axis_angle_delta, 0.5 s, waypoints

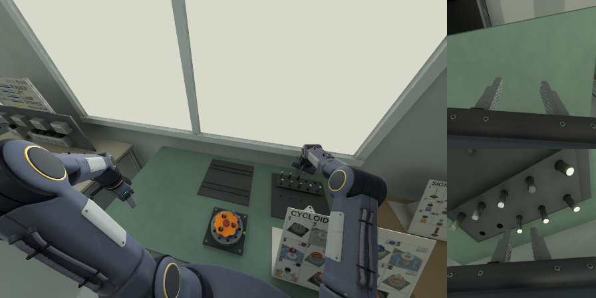R 710 -264 94, 27 -11 -96, 37 93 0, 28. L 278 500 182, 0 0 -100, 26 97 0, 60. Base. Camera 55 22 761, 73 19 -65, 25 -97 0

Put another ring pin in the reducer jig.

right position: 1.0 -0.9 -0.1; rotation: -0.36 -0.78 0.51 0.8
left position: 0.0 0.0 0.0
base: 0.0 0.0 0.0
